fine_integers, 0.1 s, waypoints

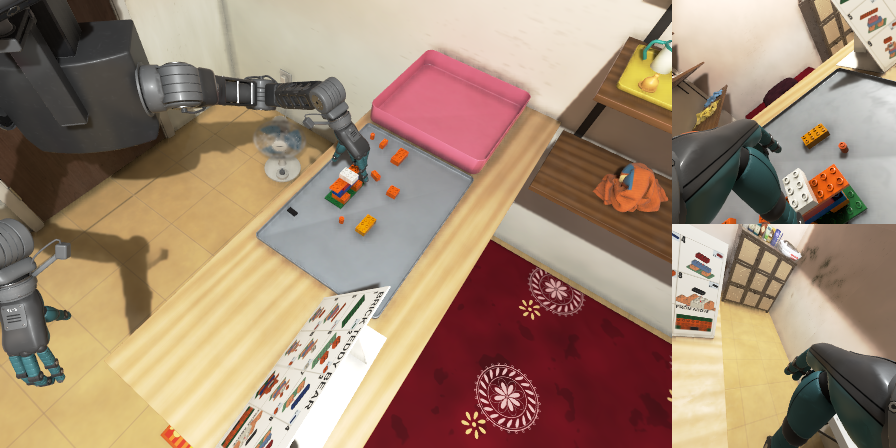R 636 10 1011, 0 0 -100, 100 0 0, 96, tips 15 -12 123, 21 106 124, 4 106 125, -13 107 122. L 210 673 902, -2 1 -100, -77 -64 0, 71, tips 15 11 123, 16 -105 124, 6 -45 80, -10 -40 66. Base. Camera 950 424 1781, -53 16 -83, 21 98 5
63642,1000,101061,22219,22204,5,9600,1494,-1202,12307,2111,10564,12424,395,10632,12533,-1255,10667,12163,20988,67311,90240,-28415,13314,295,7059,1508,1107,12339,1628,-10453,12424,576,-4451,8041,-998,-4038,6568,0,0,0

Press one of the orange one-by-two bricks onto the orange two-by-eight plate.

63642,999,101061,22219,22204,6,9600,1492,-1200,12307,2112,10562,12425,393,10631,12533,-1256,10666,12164,20979,67283,90164,-28541,13362,353,7199,1512,1202,12348,1603,-10590,12390,599,-4336,7540,-1000,-4051,6520,-16,7,-9
